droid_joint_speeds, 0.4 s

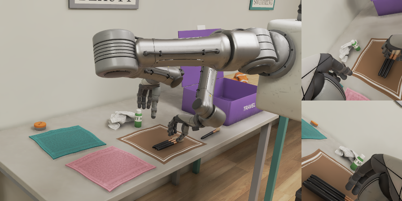R joints 83 11 -118 105 -162 91 -41, 527 6 52, 39 0 -92, 92 0 39, 25, tips 15 30 134, 25 71 135, 7 71 135, -11 72 132. L joints 56 80 -80 144 35 -55 65, 482 219 232, -5 2 -100, -87 48 5, 104, tips 9 10 133, 25 -112 135, 7 -113 135, -11 -113 131. Torso joints 827. Base. Camera -357 1099 667, 66 -69 -31, -71 -71 7

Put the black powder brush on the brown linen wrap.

[0.13, 0.40, -0.13, 0.38, -0.03, -0.26, 0.06, 0.75, 0.000, 0.000, 0.000, 0.000, 0.000, 0.000, 0.000, 0.000, 0.000, 0.000, 0.000, 0.000, 0.00, 0.00, 0.00, 0.00, 0.00, 0.00, 0.00, 0.00, 0.000, 0.000, 0.000, 0.000, 0.000, 0.000, 0.000, 0.000, 0.000, 0.000, 0.000, 0.000, 0.000, 0.000, 0.000, 0.000]
